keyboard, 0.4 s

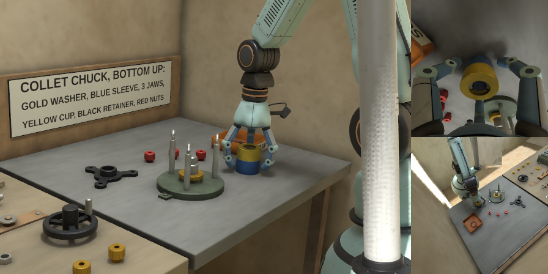R 128 407 1176, -1 100 0, -11 0 -99, 74, tips 0 -45 147, 39 22 147, -39 22 147. Base. Camera 434, 2 29 96, 100 -6 0

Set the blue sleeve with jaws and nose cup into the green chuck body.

> x24 thumb 0 15 -2 index -14 -8 -2 middle 16 -9 -3
